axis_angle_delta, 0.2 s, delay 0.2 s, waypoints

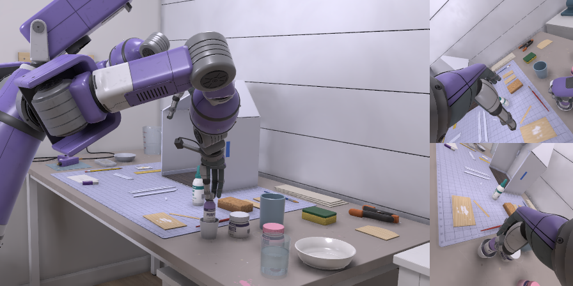R 517 -105 124, 0 0 -100, 71 70 0, 15, tips 16 31 124, 21 61 125, 4 63 125, -12 56 122. L 540 47 335, 0 0 -100, -100 0 0, 96, tips 15 12 123, 21 -106 124, 4 -106 125, -13 -107 122. Camera -282 -1177 482, 60 79 -16, 80 -60 3

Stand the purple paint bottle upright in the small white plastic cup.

right position: 0.0 -0.1 -2.3; rotation: 0.05 -0.03 1.00 0.8; gripper: 0.1; thumb: 0.1 1.2 -0.4; index: -0.1 -0.8 -0.2; middle: 0.0 -0.4 -0.1; ring: 0.0 0.0 0.0
left position: 0.0 0.0 0.0
